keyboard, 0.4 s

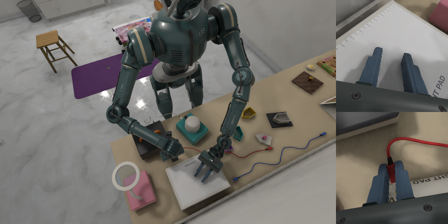R -32 900 262, -5 99 14, 93 0 38, 11. L 105 876 148, -54 52 -66, -78 0 63, 30. Base. Camera 962, -5 86 51, 100 6 0

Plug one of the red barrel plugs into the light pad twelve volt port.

R> a1 f13 x11 L> a1 f6
